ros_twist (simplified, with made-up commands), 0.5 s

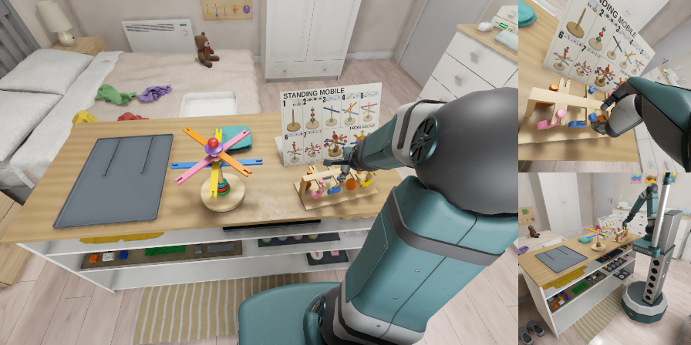R 481 -157 936, 2 -1 -100, 92 -38 2, 14, tips 15 26 124, 15 67 125, 6 43 74. Base. Head -5 50. Camera 17 166 1525, 64 -6 -77, -10 -100 0

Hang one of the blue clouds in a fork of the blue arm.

twist: {linear: {x: 0.007, y: -0.001, z: -0.041}, angular: {x: 0.00, y: 0.00, z: 0.00}}
gripper: {position: 0.014}
thumb: {thumb_x: 0.000, thumb_y: 0.000, thumb_z: 0.000}
index: {index_x: 0.000, index_y: 0.000, index_z: 0.000}
middle: {middle_x: 0.000, middle_y: 0.000, middle_z: 0.000}
cmd_vel: {linear: {x: 0.000, y: 0.000}, angular: {z: 0.000}}
head: {pan: 0.00, tilt: 0.00}
